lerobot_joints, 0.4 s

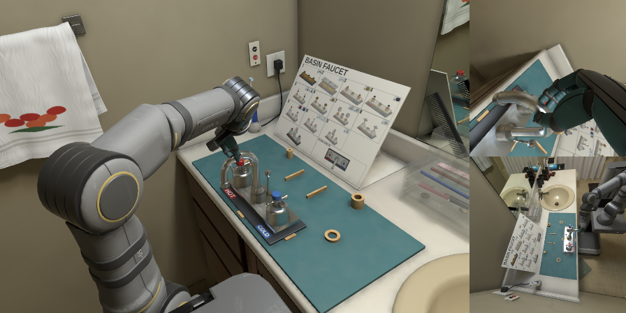R joints 53 -9 -8 111 32 54 -79, 311 -291 201, 0 -22 -98, 100 2 0, 13, tips 12 28 104, 19 54 105, 5 54 105. Torso joints 451. Base. Camera -302 -14 630, 77 -35 -54, -47 -87 -11
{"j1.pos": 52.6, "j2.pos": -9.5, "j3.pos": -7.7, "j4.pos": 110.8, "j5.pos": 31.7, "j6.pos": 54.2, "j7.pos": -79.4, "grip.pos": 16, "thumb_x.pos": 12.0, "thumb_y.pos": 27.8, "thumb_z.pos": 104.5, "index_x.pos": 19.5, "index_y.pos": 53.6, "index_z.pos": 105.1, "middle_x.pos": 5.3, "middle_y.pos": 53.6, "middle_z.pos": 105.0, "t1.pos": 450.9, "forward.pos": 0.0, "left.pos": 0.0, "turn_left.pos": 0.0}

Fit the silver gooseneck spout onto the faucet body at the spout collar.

{"j1.pos": 52.6, "j2.pos": -9.4, "j3.pos": -7.7, "j4.pos": 110.8, "j5.pos": 31.7, "j6.pos": 54.1, "j7.pos": -79.5, "grip.pos": 26, "thumb_x.pos": 12.0, "thumb_y.pos": 23.4, "thumb_z.pos": 104.7, "index_x.pos": 18.7, "index_y.pos": 58.6, "index_z.pos": 105.3, "middle_x.pos": 5.5, "middle_y.pos": 58.3, "middle_z.pos": 105.2, "t1.pos": 450.9, "forward.pos": -0.1, "left.pos": -0.1, "turn_left.pos": 0.0}
